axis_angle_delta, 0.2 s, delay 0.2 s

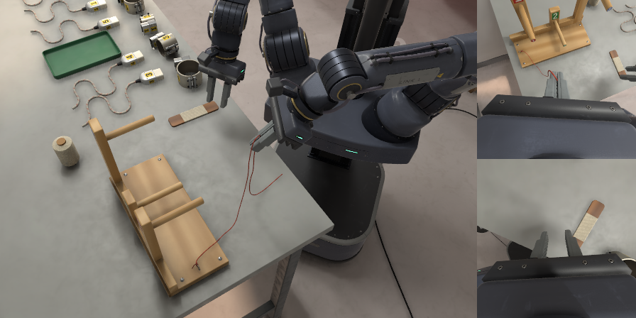R 283 -320 876, 32 -4 -95, -13 -99 0, 32. L 495 -136 1027, 29 -54 -79, -89 -47 0, 1. Camera 1002 17 1708, -55 -21 -81, -37 93 1

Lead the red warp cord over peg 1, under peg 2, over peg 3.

right position: 4.3 7.1 -1.1; rotation: -0.16 -0.97 -0.19 5.6
left position: 0.0 0.0 0.0; gripper: 0.0
